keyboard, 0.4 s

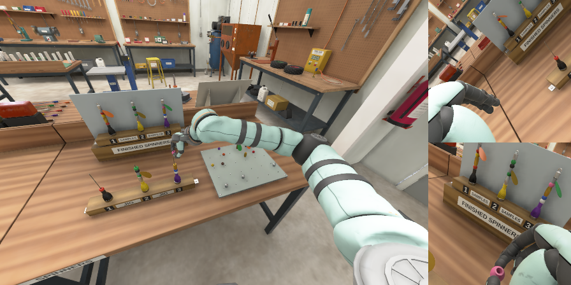R -126 364 369, -38 90 -21, -46 1 89, 4, tips 15 26 90, 16 49 92, 5 37 55. L -458 233 -2, 0 100 0, 34 0 -94, 81, tips 13 10 103, 18 -89 104, 3 -90 105. Base. Head -20 32. Camera 550, 3 63 77, 100 -5 0

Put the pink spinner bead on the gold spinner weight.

R> a6 f6 s2 x4
